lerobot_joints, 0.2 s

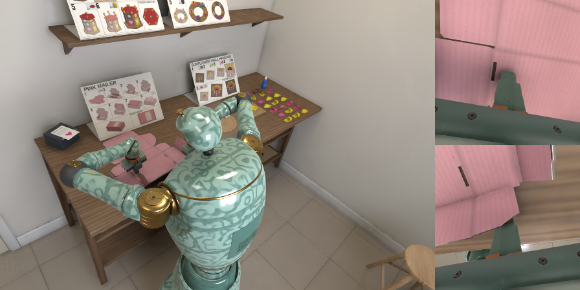R joints 120 47 -118 136 -120 83 -118, 382 -183 842, 3 1 -100, 2 -100 -1, 0. L joints 105 29 -105 106 -122 76 -121, 513 66 816, 15 -17 -97, 1 -99 17, 0. Torso joints 217. Base. Camera -344 540 1819, 48 -61 -64, -70 -70 13
{"right_j1.pos": 120.1, "right_j2.pos": 47.4, "right_j3.pos": -118.3, "right_j4.pos": 135.7, "right_j5.pos": -119.6, "right_j6.pos": 83.5, "right_j7.pos": -118.1, "right_grip.pos": 0, "left_j1.pos": 104.5, "left_j2.pos": 28.6, "left_j3.pos": -104.8, "left_j4.pos": 105.7, "left_j5.pos": -121.9, "left_j6.pos": 76.4, "left_j7.pos": -120.5, "left_grip.pos": 0, "t1.pos": 216.7, "forward.pos": 0.0, "left.pos": 0.0, "turn_left.pos": 0.0}

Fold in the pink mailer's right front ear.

{"right_j1.pos": 120.7, "right_j2.pos": 45.7, "right_j3.pos": -117.2, "right_j4.pos": 130.8, "right_j5.pos": -117.4, "right_j6.pos": 83.7, "right_j7.pos": -121.4, "right_grip.pos": 0, "left_j1.pos": 104.1, "left_j2.pos": 28.5, "left_j3.pos": -105.0, "left_j4.pos": 105.4, "left_j5.pos": -121.9, "left_j6.pos": 76.1, "left_j7.pos": -120.6, "left_grip.pos": 0, "t1.pos": 216.0, "forward.pos": 0.0, "left.pos": 0.0, "turn_left.pos": 0.0}
